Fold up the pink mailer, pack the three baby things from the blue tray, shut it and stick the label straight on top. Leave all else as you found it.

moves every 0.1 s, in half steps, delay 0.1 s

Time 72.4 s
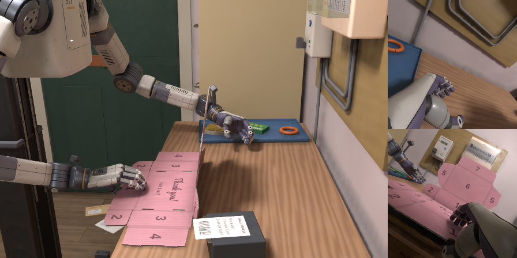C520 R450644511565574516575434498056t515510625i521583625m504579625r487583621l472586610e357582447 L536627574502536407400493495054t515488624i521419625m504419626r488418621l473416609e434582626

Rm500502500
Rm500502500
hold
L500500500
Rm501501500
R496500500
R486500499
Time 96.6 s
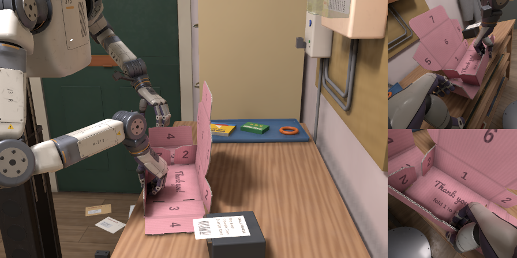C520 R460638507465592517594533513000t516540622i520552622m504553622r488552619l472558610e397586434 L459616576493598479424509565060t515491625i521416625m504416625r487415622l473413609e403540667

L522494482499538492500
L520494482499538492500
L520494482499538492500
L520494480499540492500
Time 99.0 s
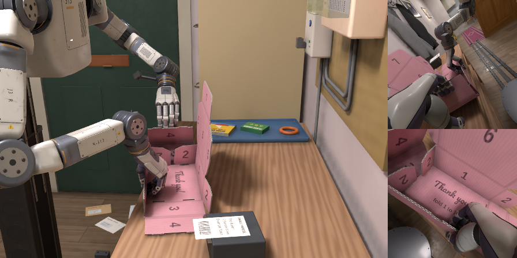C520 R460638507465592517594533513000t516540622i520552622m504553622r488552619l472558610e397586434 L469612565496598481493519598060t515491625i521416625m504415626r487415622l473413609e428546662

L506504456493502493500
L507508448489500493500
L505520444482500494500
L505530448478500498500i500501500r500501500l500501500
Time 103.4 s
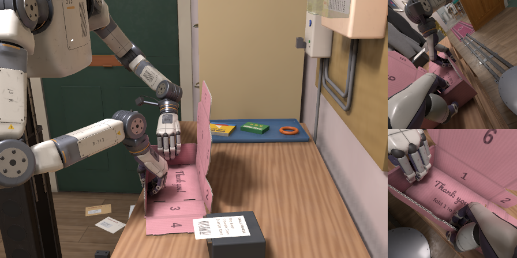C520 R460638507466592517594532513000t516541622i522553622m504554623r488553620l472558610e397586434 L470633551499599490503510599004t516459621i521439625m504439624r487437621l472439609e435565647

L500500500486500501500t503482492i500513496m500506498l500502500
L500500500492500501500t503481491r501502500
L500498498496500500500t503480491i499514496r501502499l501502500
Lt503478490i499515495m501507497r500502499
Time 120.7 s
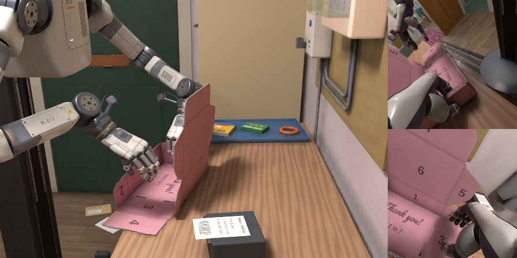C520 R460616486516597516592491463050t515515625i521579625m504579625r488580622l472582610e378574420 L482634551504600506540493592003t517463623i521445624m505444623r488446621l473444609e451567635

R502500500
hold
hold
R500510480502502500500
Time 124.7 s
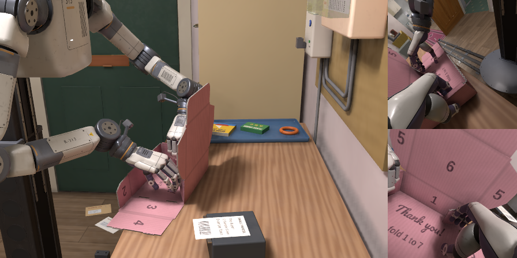C520 R473633499529595512593476472050t515514625i521579625m504580625r488580622l472582610e381587440 L482634551504600506539493592003t517463624i521445624m505445623r488446620l473444609e451567635

R457488424516474520500e503408368
R458494418514482519500t500497500i500503500m500501500r500503500l500503499e501402384
R449496425512490517500m500501499
R432496437509498515500t500496500i500503500m500503499r500504500l500504500
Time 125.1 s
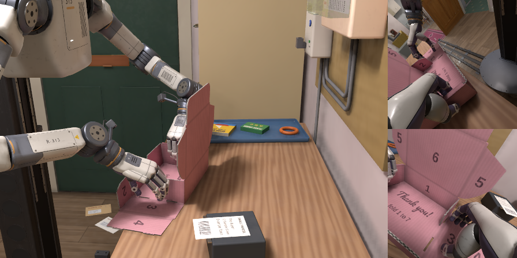C520 R463631485513596526598490485053t515513625i521581625m504581626r488581622l472583609e380571416 L482634551504600506539493592003t517463624i521445624m505445623r488446620l473444609e451567635

R417496446507504513500
R408498457505506511500t500498500i500502500m500503500
R406498471501504508500m500501500
R406502491497502506500e463450486
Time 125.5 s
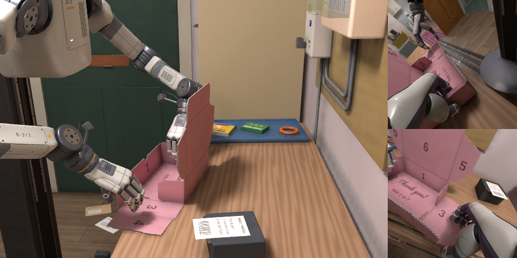C520 R448630475507595530599498483059t515510625i521583625m504584625r488584622l472587609e373553404 L482634551504600506539493592003t517463624i521445624m505445623r488446620l473444609e451567635

R412504516494498503500
R436506540494496503500
R473506554
R517504550498498502500
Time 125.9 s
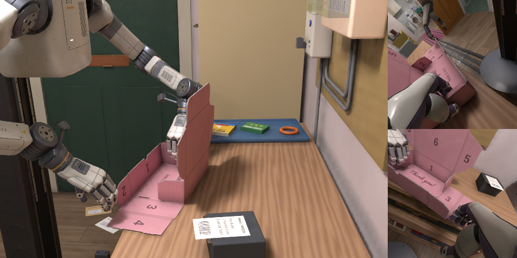C520 R430631479503596527599501484060t515510625i521584625m504584625r488584622l472586609e365548404 L482634551504600506539493592003t517463624i521445624m505445623r488446620l473444609e451567635

R553502531
R575498519
R580496524
R573498539
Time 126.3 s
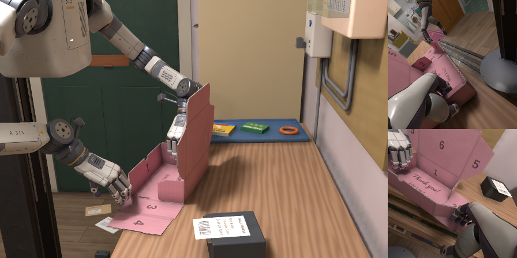C520 R440631485503596526599501485059t515510625i521584625m504584625r488584622l472586609e367559410 L482634551504600506539493592003t517463624i521445624m505445623r488446620l473444609e451567635

R561498558i500501500e540572548
R539498572e531570559
R518500580e518566568
R497502576i500502500e500552566
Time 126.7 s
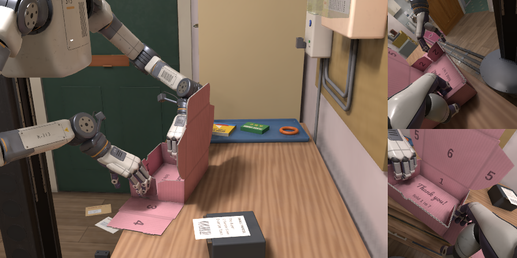C520 R450631497503596526599502485059t515510625i521583625m504584625r488584622l472586609e375572420 L482634551504600506539493592003t517463624i521445624m505445623r488446620l473444609e451567635

R480502566e487536555
R473504548e482520538
R482502524
R493502509i501499500
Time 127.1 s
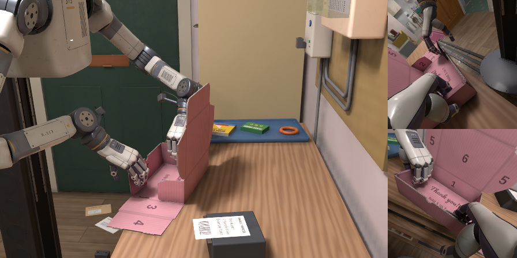C520 R447631508503597526599501485060t515510625i521586625m504584625r488584622l472586609e373581431 L482634551504600506539493592003t517463624i521445624m505445623r488446620l473444609e451567635

R500502502500500500500
Ri501498500
R500500500
hold
R502500498i500498500
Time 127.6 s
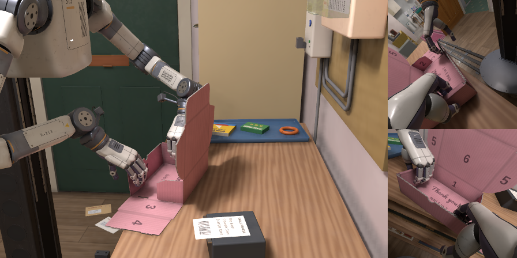C520 R446631509503597526599501484060t515510625i521586625m504584625r488584622l472586609e372581432 L482634551504600506540493592003t517463624i521445624m505445623r488446620l473444609e451567635

R511500485i500497500
R521498466
R524496440500502500500
R515496423
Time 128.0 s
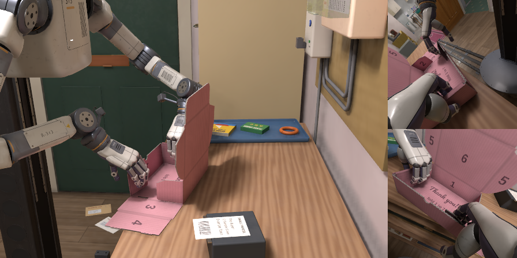C520 R448631506503597526599501485060t515510625i521584625m504584625r488584622l472586609e373580429 L482634551504600506540493592003t517463624i521445624m505445623r488446620l473444609e451567635

R494498415504502498500e491430423
R472500413509502495500i500501500e476410417
R458502410519504490500
R454502411527506487500
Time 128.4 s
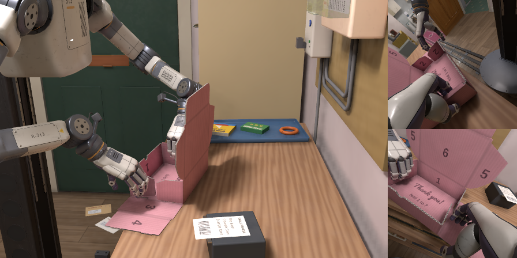C520 R448630490505596529599500483059t515510625i521583625m504584625r488584622l472586609e372567415 L482634551504600506540493592003t517463624i521445624m505445623r488446620l473444609e451567635

R457500420531506487500
R461500426532504485500e433420488
R466506434531504487500e402458533
R466514436529504491500
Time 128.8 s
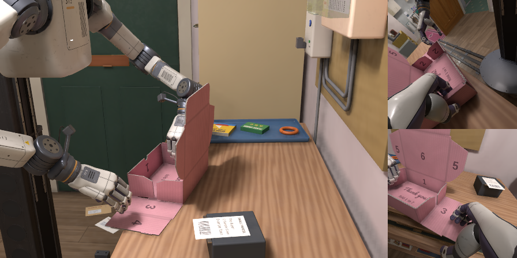C520 R440630473516587547598494479060t515510625i521584625m504584625r488584622l472586609e360546406 L482634551504600506540493592003t517463624i521445624m505445623r488446620l473444609e451567635

R464524432527504493500
R464536434527504495500
R471548445525504494500
R487560469516502496500
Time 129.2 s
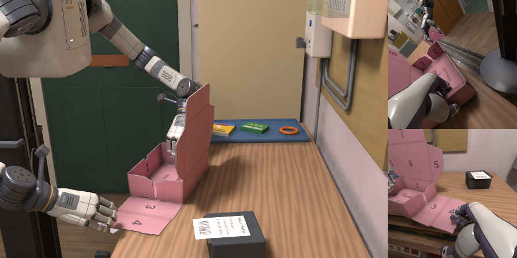C520 R434633462521577561597493476060t515510625i521584625m504584625r488584622l472586609e336551429 L482634551504600506540493592003t517463624i521445624m505445623r488446620l473444609e451567635

R499566494508500497500
R507548515
R510522525
R510492523498500502500
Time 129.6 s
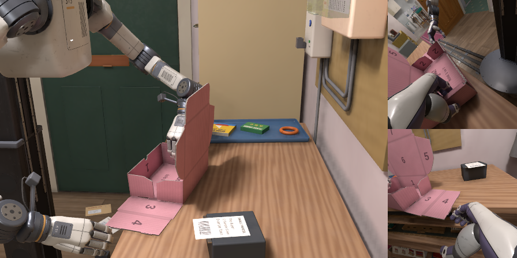C520 R431646458523569569596493474060t515510625i521584625m504584625r488584622l472586609e337562440 L482634551504600506540493592003t517463624i521445624m505445623r488446620l473444609e451567635

R508472521496500502500
R506454517487500505500
R508442523481500506500
R511438529477496508500
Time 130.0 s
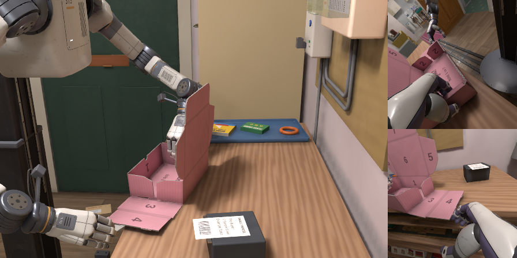C520 R432643461523571567596494474060t515510625i520584625m504584625r488584622l472586609e336558436 L482634551504600506540493592003t517463624i521445624m505445623r488446620l473444609e451567635

R517442532475496508500
R519444530471494509500e631418344
R517448528469492511500e649432372
R516454524466488515500i501501500
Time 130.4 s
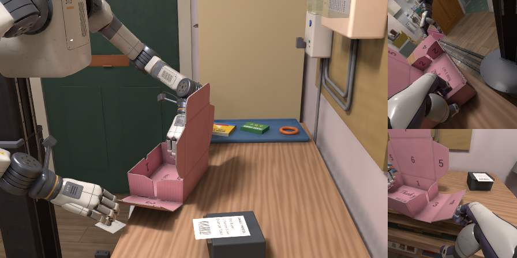C520 R435630467518583552597494476059t515510625i520584625m504584625r488584622l472586609e350541409 L482634551504600506539493592003t517463624i521445624m505445623r488446620l473444609e451567635

R516458522466482515500
R516466520471474511500
R516472518475468506500 Lt501470486m500508496r500503498
R517478512484466500500i501501501
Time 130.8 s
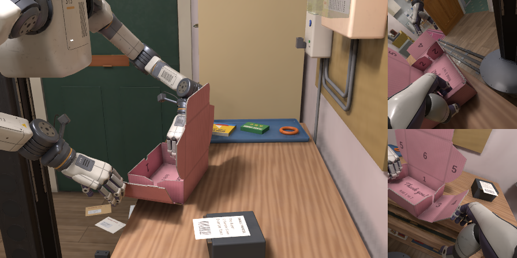C520 R437622470506594534599498488060t515510625i521584625m504584625r488584622l472586609e372535397 L482634551504600506539493592003t517463624i521445624m505445623r488446620l473444609e451567635

R519484508490464497500
R520488504492460495500
R520488504495460493500
R520490504495460493500i500500499
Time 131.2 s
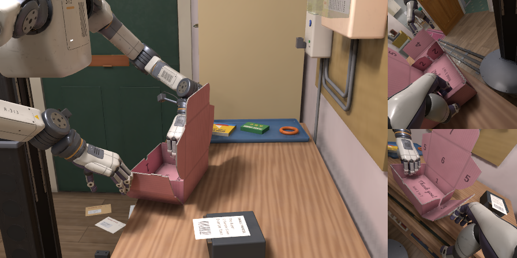C520 R441618472500597526599497514060t515510625i522585626m504584625r488584622l472586609e378532394 L482634551504600506539493592003t517463624i521445624m504445623r488446620l473444609e451567635

R520490506497460494500
R521492508497462494500
R523492510499462492500
R523492512499460492500
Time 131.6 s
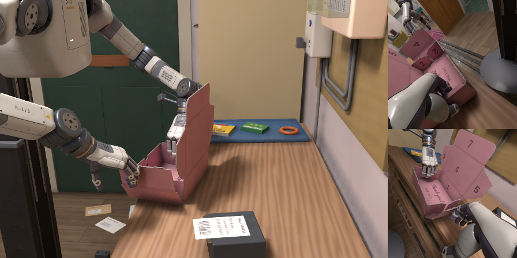C520 R444616473498597522591493540060t515510625i521584625m504584625r488584622l472586609e384529393 L482634551504600506539493592003t517463624i521445624m504445623r488446620l473444609e451567635

R523494510499460492500
R523494512499462492500
R523494512501462492500
R525494514501462492500
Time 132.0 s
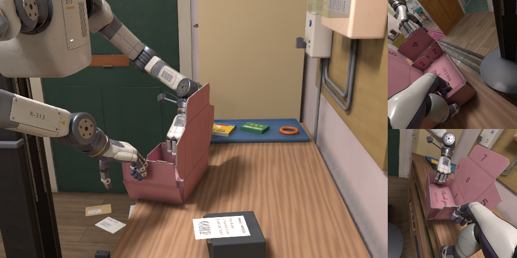C520 R448615475498598521577488563060t515510625i521584625m504584625r488584622l472586609e390529392 L482634551504600506539493592003t517463624i521445624m504445623r488446620l473444609e451567635

R525496514499462490500
R524496518499460488500
R524496520499460488500m500501500
R522494518499464490500
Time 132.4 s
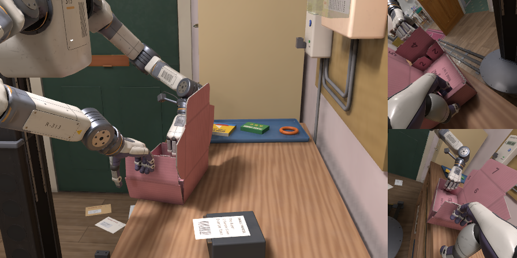C520 R453614478499598520556484581060t515510625i522585625m504584625r488584622l472586609e397531392 L482634551504600506539493592003t517463624i521445624m504445623r488446620l473444609e451567635

R519496516499468492500
R515498511501476494500
Rm500502501
R504500502500496498500
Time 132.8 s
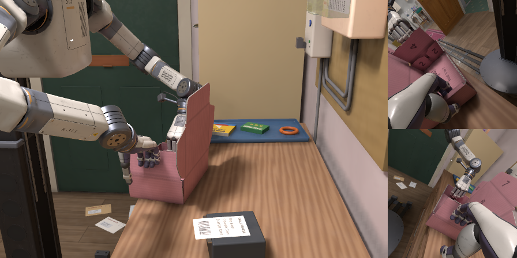C520 R457613481500598520536481591060t515510625i522585625m504584625r488584622l472586609e402535394 L482634551504600506539493592003t517463624i521445624m504445623r488446620l473444609e451567635

R502500500
hold
Rm501501500
hold
R504500502
R507500513500500496500m500501499
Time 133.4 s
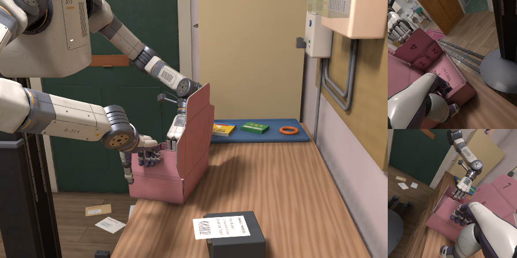C520 R457613481501598520534481592060t515510625i522585625m504585626r488584622l472586609e403535394 L482634551504600506539493592003t517463624i521445624m504445623r488446620l473444609e451567635

R512500525501502492500
R516504542505502490500 Lm501508495r500502499
R519508550509502491500
R521520550515502491500m499502500
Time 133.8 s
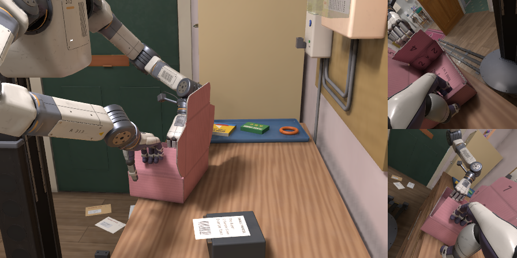C520 R460614488506597522534477591059t515510625i522584625m505583625r488584622l472586609e405538395 L482634551504600506539493592003t517463624i521445624m505445623r488446620l473444609e451567635

R520530548519500492500i499500500m499501500r500499500l500499500 Lm499507496
R516538540519500492500t500501500i499502501m500500501
R511538529515500493500t500500499i500500501m500500501r500498500l500498500e506542521
R508534519504500498500t501506499i500497500m500499500e517522514
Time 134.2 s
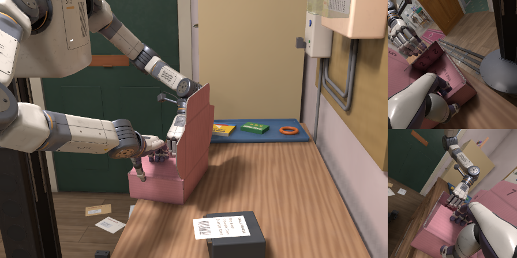C520 R463618496511594533532465588058t515510625i521581625m504584625r488584622l472586609e408547399 L482634551504600506539493592003t517463624i521445624m504445623r488446620l473444609e451567635

R505526513494500503500t501513499i500491499m500497500r500498500l500498500
R503518508483500506500t501520498i500489499m500494500 Lm501508495
R503518506479500508500t501517498i500490498r500493500l500493500
R503520508477500508500t501512499i500494499m500498500
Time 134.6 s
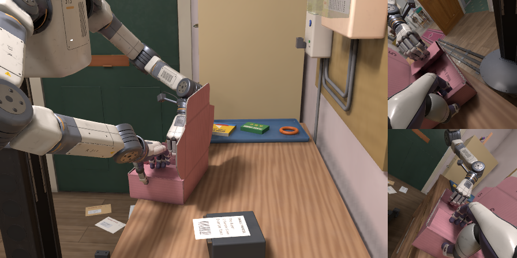C520 R464623498509595529533470590045t515517624i521575625m504579625r488581622l472583610e413549401 L482634551504600507539492592003t517463624i521445624m504445622r488446620l473444609e451567635

R505522509477500510500t501507500i500498500m500501500
R505524509477500508500t500504500i500501500
R503524506479500508500t501507499i500501500
R502522504481500508500t500506500i500501501
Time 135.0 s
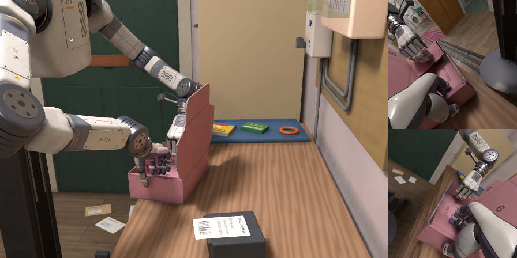C520 R464626499504599515534484593043t515517624i521572624m504578625r488576622l472577609e416552404 L482634551504600507539492592003t517463624i521445624m505445622r488446620l473444609e451567635

R502520502481500508500t500504500i500501501m500501500
R502518500483500506500t501509499i500495500m500496500r500497500l500498500
R500518496485498505500t501510499m500495500r500494500l500495500
R501516494485496505500t501511499i500495500
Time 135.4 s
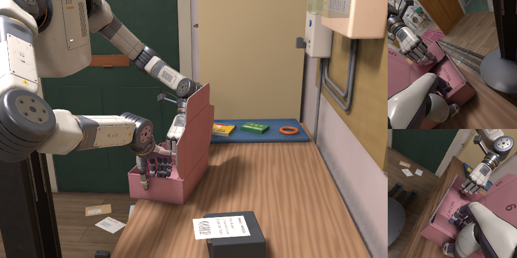C520 R464630499500600503534498594043t515518624i521572625m504578625r488575622l472576609e419556407 L482634551504600506539493592003t517463624i521445624m505445622r488446620l473444609e451567635

R500516496485496505500t501512498i500495499m500496499r500496500l500496500 Lm500508496
R502514496485496505500t500512498i500493499m500496499r500497500l500496500
R501512494487496505500t500513498i500494499r500497500
R499508494498494502500t500513498i500494499m500497500l500498500
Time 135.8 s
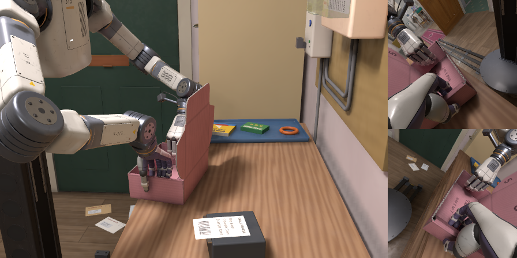C520 R463632497497600493531508595031t516524623i521567624m504572624r488568622l472570610e422557409 L482634551504600507539493592003t517463624i521445624m504445622r488446620l473444609e451567635

R497506492508494499500t500513497i500494499m500497500r500498500l500498500
R495504487519494494500t500514497i500492499m500496500r500497500l500497500
R493502485527496493500t500514497i500491498m500496500l500497500
R493500485533496491500t501513497i499489497m500496500r500497500l500497500
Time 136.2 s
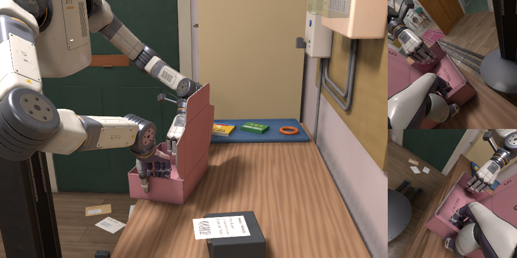C520 R463632496499600499527501596021t516531623i521565625m504567624r488565622l472567610e421555407 L482634551504600506539493592003t517463624i521445624m504445622r488446620l473444609e451567635

R495500487535498491500t501513496i499485495m500495499r500497500l500497500
R497500490533500491500t501514496i499483495m500495499r500496500l500497500
R501500490529502491500t501514495i500482494m500495498r500496499
R503500492519502494500t501515495i500481494m500494498r500495498l500498500
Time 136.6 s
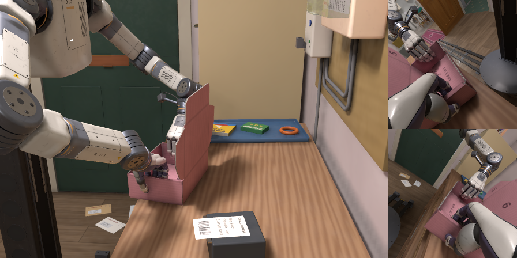C520 R462632495504598520525480595016t516534622i520565625m504565625r488563622l472563610e416551403 L482634551504600506539493592003t517463624i521445624m504445622r488446620l473444609e451567635

R503500494510500497500t501517495m501494498r500494498
R502500496504500498500i499480493m501493498
Rt501518494i498479492m500493497
Rt501519493r501494498l501498499
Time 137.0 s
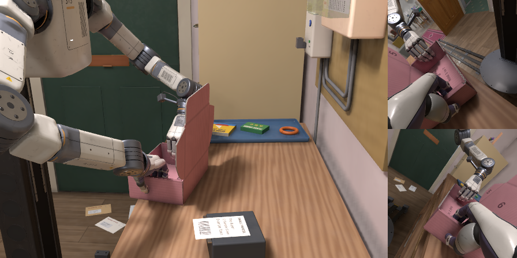C520 R462632494507596528525471592015t516535622i522564626m504564625r487563622l472562610e412552402 L482634551504600506539493592003t517463624i521444624m504445623r488446620l473444609e451567635

Rt501520492r501494498
Rt502520492i500480492l500498499
R502500500t502523491i500478491m501493498l500499500
hold
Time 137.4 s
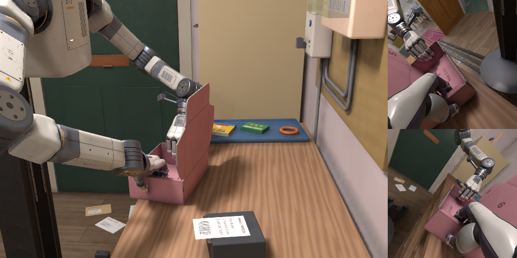C520 R462632494507596528525471592010t515536622i520561625m504561624r488560622l472561609e412552402 L482634551504600506539493592003t517463624i521444624m504445623r488446620l473444609e451567635

Rt503525490i500478491m500493498r500495498l501499500
Rt503526489i501478491m500494498l501498500
R502500502502500500500t504526488i502479491m500495498
R502500502508500499500t505527487i502478490m500494498
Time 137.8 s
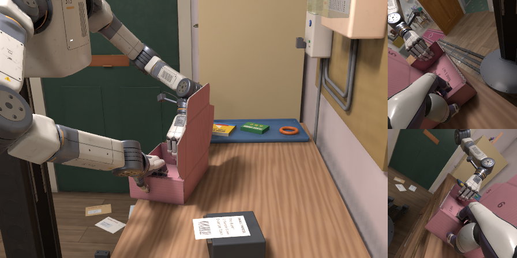C520 R462632494507596528525471592004t514538622i517557624m504558623r488557620l473560609e412552402 L482634551504600506539493592003t517463624i521445624m504445622r488446620l473444609e451567635

R502502500512500497500t505528487r501497499l500498500
R500504500516500496500e473520507
R498504500516500496500
Rt504528486l499497499
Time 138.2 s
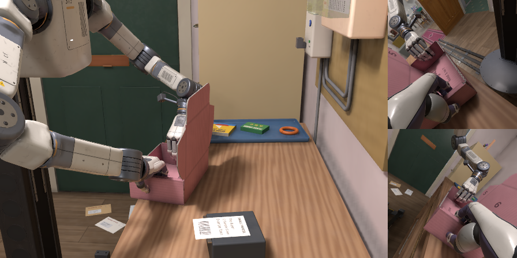C520 R462632493509593536524463589004t515538622i522557625m504557624r488557621l473560610e408554403 L482634551504600506539493592003t517463624i521444624m504445622r488446620l473444609e451567635

R500504502506500499500
hold
hold
hold
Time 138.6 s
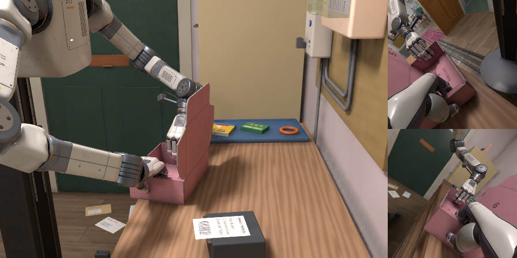C520 R462632493510592539524460588004t515538622i522557625m504557624r488558621l472560609e406556403 L482634551504600506539493592003t517463624i521444624m504445622r488446620l473444609e451567635

R499504506494500503500
R499504506485500505500
R501504508479500506500
R501506510475500510500
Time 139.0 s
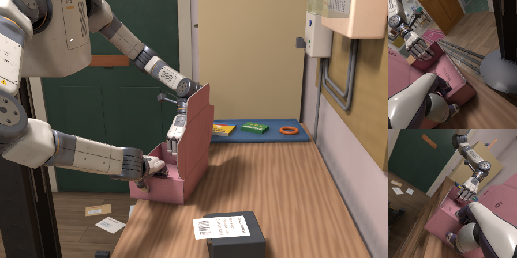C520 R462632493508594532524467591004t515539622i522557625m504557624r488557621l472559609e409553403 L482634551504600506539493592003t517463624i521445624m504445622r488446620l473444609e451567635

R499506512471500509500
R499506512471500509500e569472509
R499508512469500511500e551494515
R501510512465500511500t504528487m501496498r500499500l501499500
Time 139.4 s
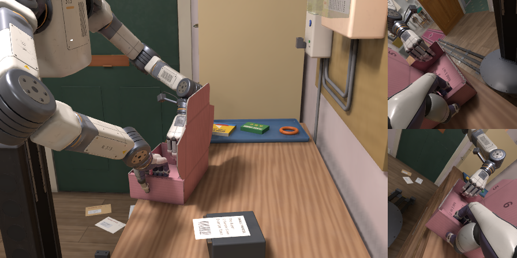C520 R462632494503599513526487596004t515538622i522556625m504556623r488556620l472557609e422546402 L482634551504600507539493592003t517463624i521445624m504445622r488446620l473444609e451567635

R501514512463500511500
R501518512463500511500
R501522510465500511500t504533483i498484492m500496498r500498500
R501526508467500511500
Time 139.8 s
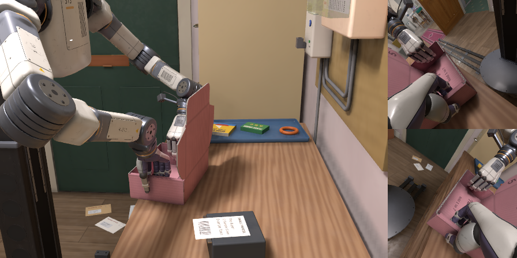C520 R463632495496599489526512596004t516535623i522554623m505554622r488555620l473557609e429549407 L482634551504600506539493592003t517463624i521445624m504445622r488446620l473444609e451567635

R499530508467498509500
R499534506471498509500i498486494m500499500r500498499
R500534504475500508500
R500532500
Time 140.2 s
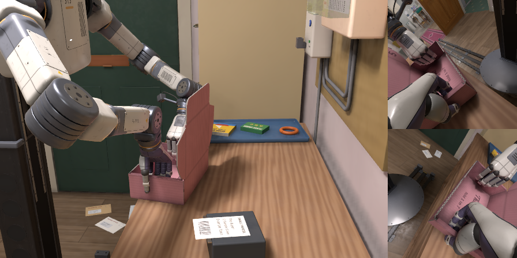C520 R463634496491595469525532591005t515532624i521551621m504552621r488553620l473557609e437553414 L482634551504600506539493592003t516463624i521445624m504445622r488446620l473444609e451567635

R500530498492498503500
hold
hold
R498524496500500500500 L502508502500502502500
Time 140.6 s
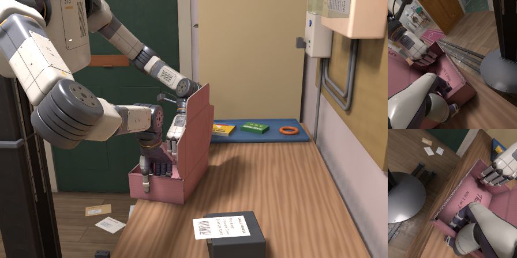C520 R463634496490594467524535591005t515531623i520550621m504552621r488552619l473557609e439554416 L482634551504600506539492592003t516463624i521445624m504445622r488446620l473444609e451567635

R498518496510500497500 L502506502
R499512494521500494500 L504502500502504502500
R499504490527498493500 L508500501502504500500
R509500489529496493500 L516498502502502500500
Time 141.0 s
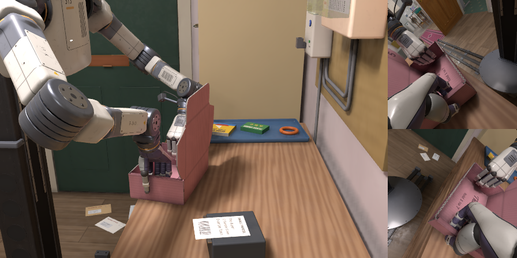C520 R463633495493597478526523594004t515533623i520551622m504553621r488552619l473557609e435553412 L482634551503600507541492591003t517463624i521444624m504445623r488446620l473444609e451567635

R525498488525496494500 L524498500500498500500t500470486r501502500
R548500486515494495500t504532484i500482492m500496498 L535498495500494500500
R564502484504490498500 L543500494500490500500
R574502485500488498500e546482519 L549500493500488500500
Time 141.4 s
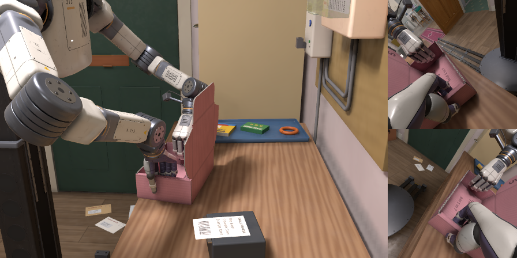C520 R469633494497600492523508597004t514537623i517555624m504555623r488554620l473556609e431549408 L487633551503600508539491592003t517463624i521444624m504445623r489446621l473444609e453567633

R576502485500488500500 L551500493500488500500
R578502485500488500500 L553500493500488500500
R576502485500488500500i503480491m501494497r500497499 L551500493500488500500
R574502487498488498500 L549500493500488500500
